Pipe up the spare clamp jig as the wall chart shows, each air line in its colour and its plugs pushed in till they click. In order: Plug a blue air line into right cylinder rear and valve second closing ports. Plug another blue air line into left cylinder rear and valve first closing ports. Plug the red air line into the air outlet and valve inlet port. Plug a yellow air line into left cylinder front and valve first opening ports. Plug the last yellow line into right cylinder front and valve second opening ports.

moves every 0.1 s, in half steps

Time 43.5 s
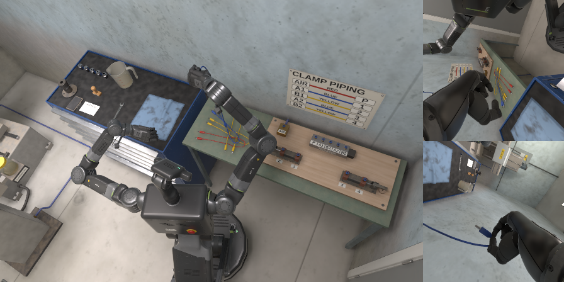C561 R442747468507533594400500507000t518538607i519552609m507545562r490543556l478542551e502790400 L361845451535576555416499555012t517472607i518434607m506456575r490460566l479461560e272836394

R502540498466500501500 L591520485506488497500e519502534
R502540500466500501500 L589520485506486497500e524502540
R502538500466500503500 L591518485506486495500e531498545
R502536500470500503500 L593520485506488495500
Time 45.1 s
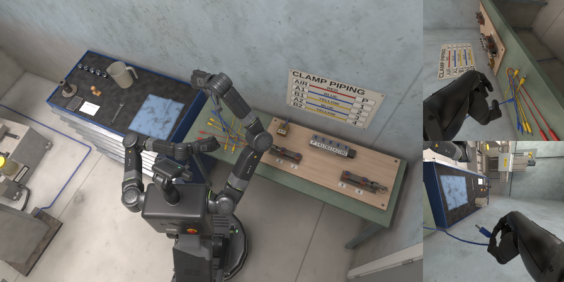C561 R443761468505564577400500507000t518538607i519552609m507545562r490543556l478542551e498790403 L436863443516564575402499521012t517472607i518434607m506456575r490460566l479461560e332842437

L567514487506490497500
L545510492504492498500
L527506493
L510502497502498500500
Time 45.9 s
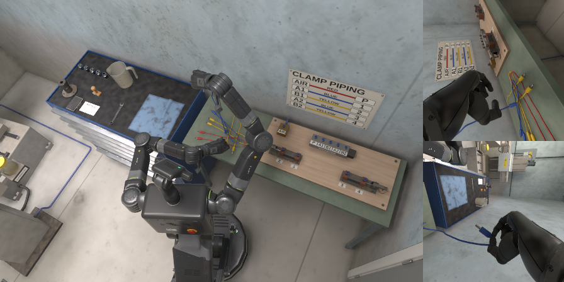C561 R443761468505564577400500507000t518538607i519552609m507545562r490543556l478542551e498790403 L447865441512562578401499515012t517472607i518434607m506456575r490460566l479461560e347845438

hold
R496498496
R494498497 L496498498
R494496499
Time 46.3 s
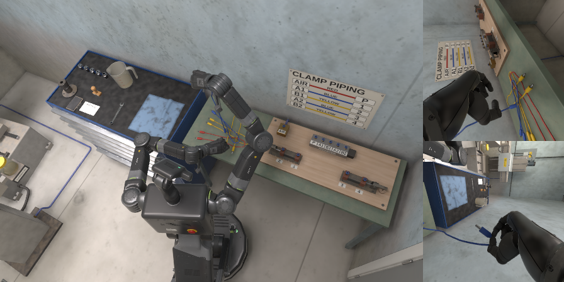C561 R442761467505564577400500507000t518538607i519552609m507545562r490543556l478542551e498790403 L447865441512562578401499515012t517472607i518434607m506456575r490460566l479461560e347845438

L496498498
hold
R498498496
hold
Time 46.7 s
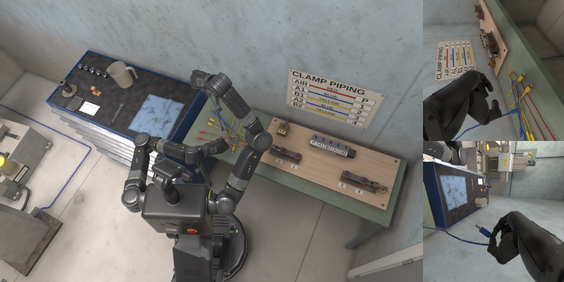C561 R442761468505564577400500507000t518538607i519552609m507545562r490543556l478542551e498789403 L447865441512562578401499515012t517472607i518434607m506456575r490460566l479461560e346845438

hold
hold
hold
hold
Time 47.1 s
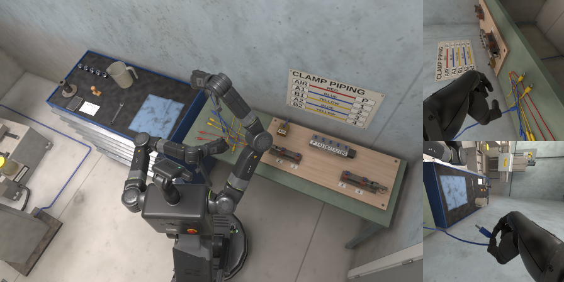C561 R442761468505564577400500507000t518538607i519552609m507545562r490543556l478542551e498789403 L447865441512562578401499515012t517472607i518434607m506456575r490460566l479461560e346845438

hold
hold
hold
hold
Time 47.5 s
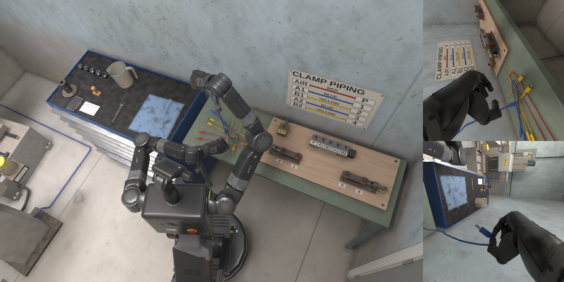C561 R442761468505564577400500507000t518538607i519552609m507545562r490543556l478542551e498789403 L447865441512562578401499515012t517472607i518434607m506456575r490460566l479461560e346845438

hold
hold
hold
hold
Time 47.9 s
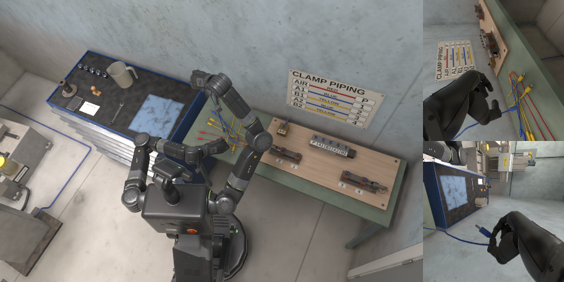C561 R442761468505564577400500507000t518538607i519552609m507545562r490543556l478542551e498789403 L447865441512562578401499515012t517472607i518434607m506456575r490460566l479461560e346845438

hold
hold
hold
hold
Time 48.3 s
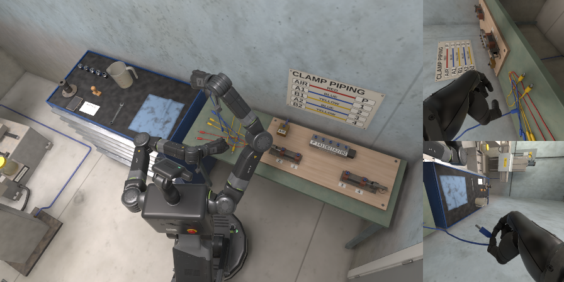C561 R442761468505564577400500507000t518538607i519552609m507545562r490543556l478542551e498789403 L447865441512562578401499515012t517472607i518434607m506456575r490460566l479461560e346845438

hold
hold
hold
hold
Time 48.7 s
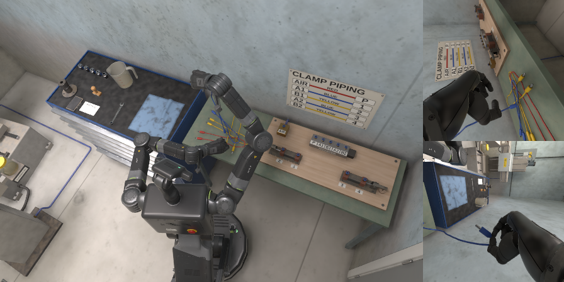C561 R442761468505564577400500507000t518538607i519552609m507545562r490543556l478542551e498789403 L447865441512562578401499515012t517472607i518434607m506456575r490460566l479461560e346845438

hold
hold
hold
hold
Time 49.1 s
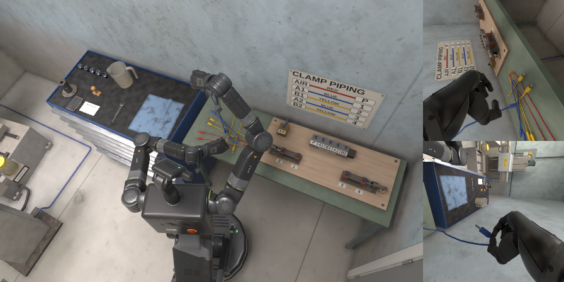C561 R442761468505564577400500507000t518538607i519552609m507545562r490543556l478542551e498789403 L447865441512562578401499515012t517472607i518434607m506456575r490460566l479461560e346845438

hold
hold
hold
hold
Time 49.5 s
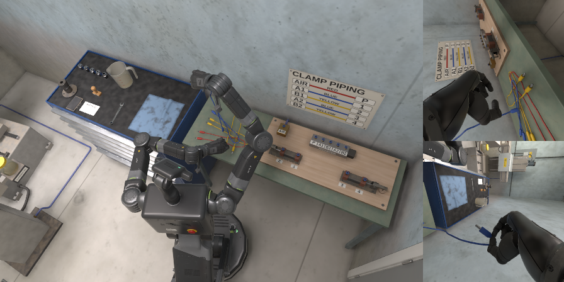C561 R442761468505564577400500507000t518538607i519552609m507545562r490543556l478542551e498789403 L447865441512562578401499515012t517472607i518434607m506456575r490460566l479461560e346845438

hold
hold
hold
hold
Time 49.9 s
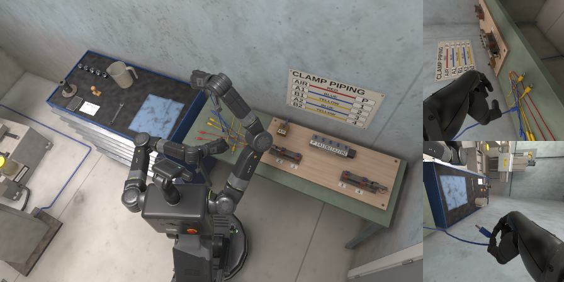C561 R442761468505564577400500507000t518538607i519552609m507545562r490543556l478542551e498789403 L447865441512562578401499515012t517472607i518434607m506456575r490460566l479461560e346845438

hold
hold
hold
hold
